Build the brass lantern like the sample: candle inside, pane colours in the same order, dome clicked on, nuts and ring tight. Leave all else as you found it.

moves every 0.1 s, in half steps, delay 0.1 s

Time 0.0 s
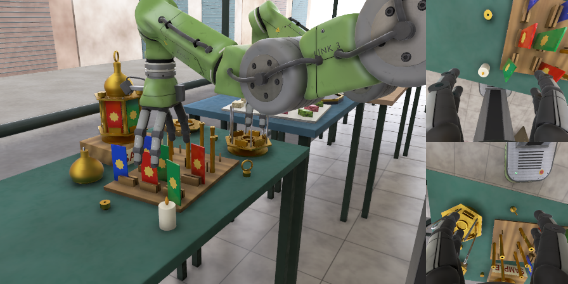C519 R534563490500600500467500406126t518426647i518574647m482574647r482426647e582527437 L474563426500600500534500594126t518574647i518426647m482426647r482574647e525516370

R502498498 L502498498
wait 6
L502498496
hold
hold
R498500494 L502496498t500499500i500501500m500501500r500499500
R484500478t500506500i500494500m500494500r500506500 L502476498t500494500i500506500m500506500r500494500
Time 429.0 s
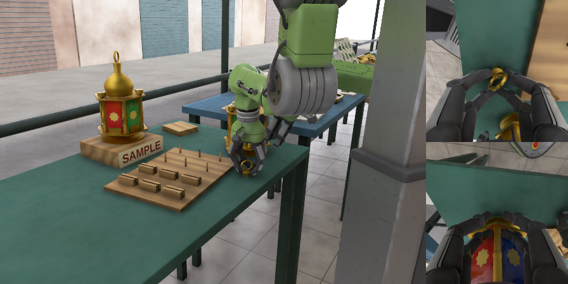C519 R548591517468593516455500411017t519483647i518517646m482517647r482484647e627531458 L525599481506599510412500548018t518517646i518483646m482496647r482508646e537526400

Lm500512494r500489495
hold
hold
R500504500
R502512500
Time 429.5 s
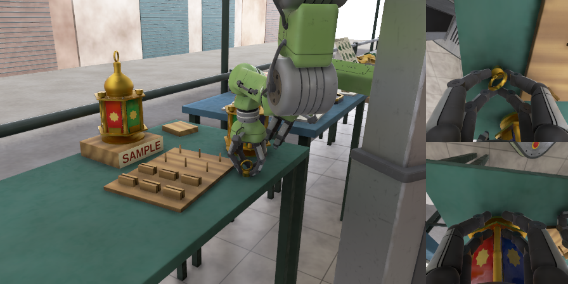C519 R548591517468593516455500411017t519483647i518517646m482517647r482484647e627531458 L525599481506599510412500548018t518517646i518483646m482496646r482507646e537526400

R502516500
R502518498
R502520498
R504520498
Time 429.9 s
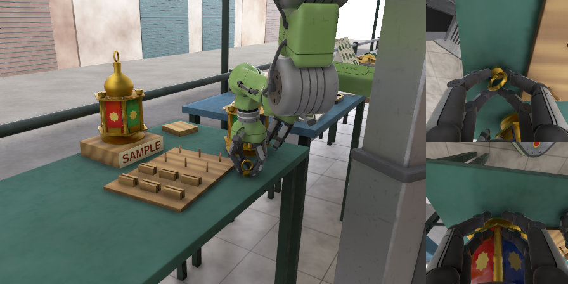C519 R547593517467593517455501411017t519483647i518517646m482516646r482484646e627531458 L526599481506599510412500548018t518517646i518483646m482496646r482507646e537526400

hold
Rm500500502
hold
Rr500499502 L498488502t500488496i500517494m500518491r500483492
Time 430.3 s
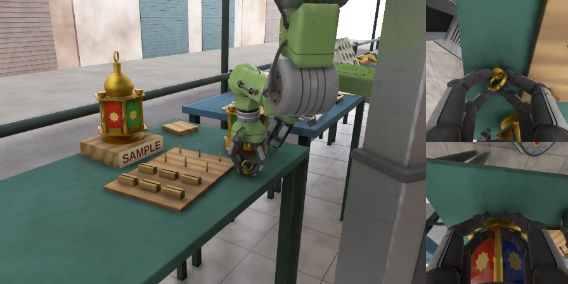C519 R547593517466593518455501411017t519483647i518517646m482516646r482484646e628531458 L526599481506599510412500548017t518517646i518483646m482496646r482507646e537526400

Rm500501502 L498464502t500484493i500522490m500524486r500477487
R504518498r500499502 L498440504500492500500i500523490
R502516498m500501502 L498426504500480500500t500484493
L496420504500464500500
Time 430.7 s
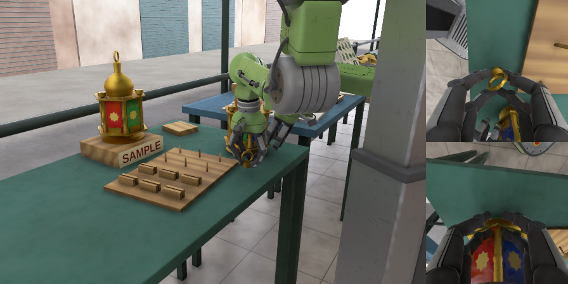C519 R548593517466593518455500411017t519483647i518517646m482516646r482484646e628531458 L525590481506599511410500544016t518516646i518484646m482497646r482507646e538525399

R502516498 L492422504498446500500
R502514498m500502502r500498501 L490424504498436500500
L490426504498432500500
Rr500498501 L490426504500432500500
